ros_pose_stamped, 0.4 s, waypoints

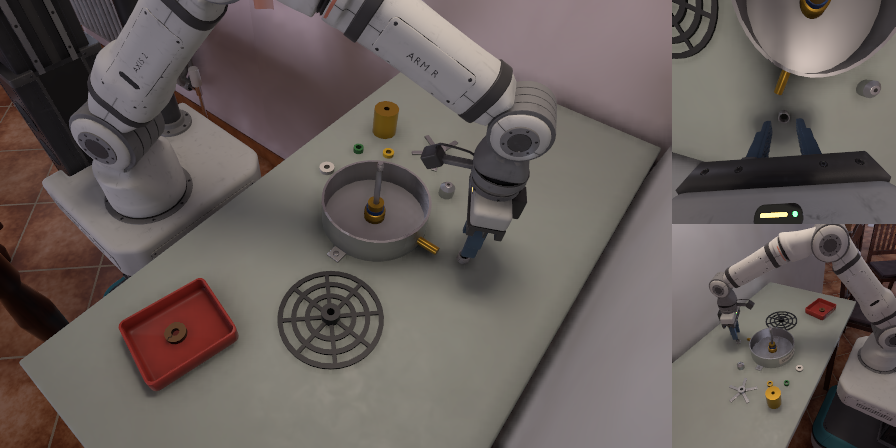R 609 237 56, -1 -1 -100, -48 88 0, 34. Camera 719 -205 604, -40 47 -79, 75 66 1
pose: {position: {x: 0.6087, y: 0.2370, z: 0.0558}, orientation: {x: 0.248, y: -0.969, z: 0.004, w: 0.006}}
gripper: {position: 0.0342}

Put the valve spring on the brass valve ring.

pose: {position: {x: 0.6091, y: 0.2373, z: 0.0287}, orientation: {x: 0.248, y: -0.969, z: 0.002, w: -0.003}}
